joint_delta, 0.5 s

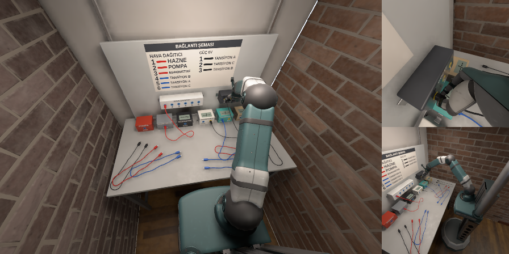R joints 19 45 77 27 84, 746 -197 205, 52 46 -72, 10 -87 -48, 2, tips 15 33 123, 16 55 126, 7 45 63. Torso joints 724. Base. Head -7 50. Camera 13 162 811, 64 -8 -77, -12 -99 0

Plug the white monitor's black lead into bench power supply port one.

R500500505488494498t505535483i509461475m500500500 B500500501
